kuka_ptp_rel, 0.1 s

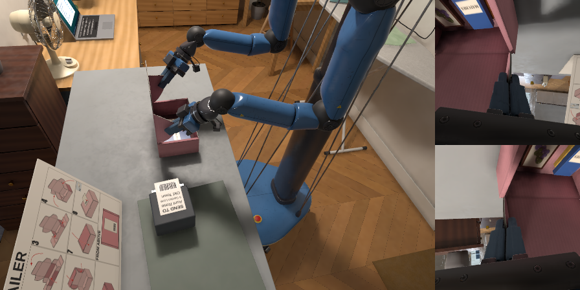R joints 1 -9 111 22 -59 -30, 526 -152 157, 67 31 -67, -42 91 0, 6. L joints -13 -11 112 6 -54 -8, 514 97 156, 69 -24 -68, 33 94 0, 6. Torso joints 831. Base. Camera 533 745 833, -18 -62 -76, -98 20 7

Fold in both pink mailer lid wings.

R: PTP_REL {A1 -3.01, A2 -1.02, A3 0.57, A4 -6.19, A5 2.45, A6 8.38}
R: GRIP(0.1)
L: PTP_REL {A1 -3.44, A2 -0.18, A3 -0.36, A4 -7.30, A5 0.51, A6 9.31}
L: GRIP(0.0)
